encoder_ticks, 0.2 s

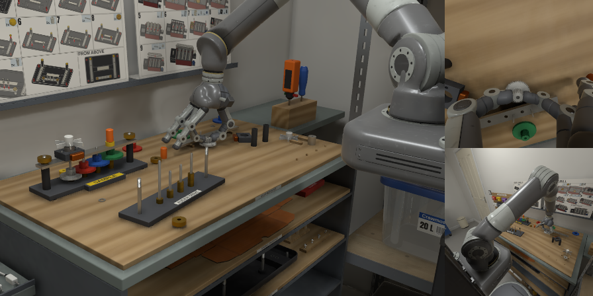R joints 35 53 33 90 -46 53 -70, 660 -103 910, 2 6 -100, 40 91 7, 15, tips 0 -22 157, 30 115 165, 0 16 160, -30 117 163. Torso joints 834. Base. Camera -183 1071 1375, 53 -79 -32, -82 -57 4
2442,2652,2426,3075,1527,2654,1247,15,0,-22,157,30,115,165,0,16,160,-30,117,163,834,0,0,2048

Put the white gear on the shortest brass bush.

2440,2633,2431,3089,1533,2659,1254,0,0,-21,157,30,109,169,0,13,158,-30,112,167,835,0,0,2048
